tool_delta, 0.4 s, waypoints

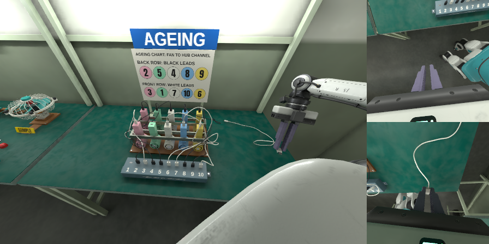R 408 425 312, -15 88 -45, 95 0 -32, 15. L -384 223 -13, 0 100 0, 100 0 -4, 14. Base. Head -31 42. Camera 564, 0 67 74, 100 0 0

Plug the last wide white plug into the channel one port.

R501500500500500500485 L500500500500501501500 B500500500 E500500
